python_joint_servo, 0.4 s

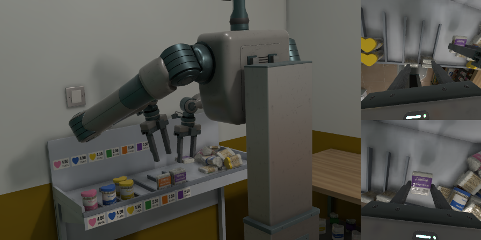R joints 71 32 -98 104 -113 71 71, 561 -111 78, 6 9 -99, 8 -99 -8, 65. L joints 56 30 -72 116 -111 92 95, 486 64 149, -5 -18 -98, 29 -94 16, 71. Torso joints 920. Base. Camera -992 999 630, 80 -56 -19, -58 -81 -5
right.servo_j([1.231, 0.562, -1.703, 1.807, -1.970, 1.241, 1.238])
right.gripper.move(0.065)
left.servo_j([0.984, 0.531, -1.249, 2.020, -1.939, 1.609, 1.655])
left.gripper.move(0.071)
torso.move(0.920)
base.move(0.000, 0.000, 0.000)

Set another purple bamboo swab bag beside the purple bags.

right.servo_j([1.263, 0.709, -1.705, 1.923, -1.978, 0.961, 0.694])
right.gripper.move(0.063)
left.servo_j([0.952, 0.480, -1.023, 1.726, -1.664, 1.480, 1.855])
left.gripper.move(0.086)
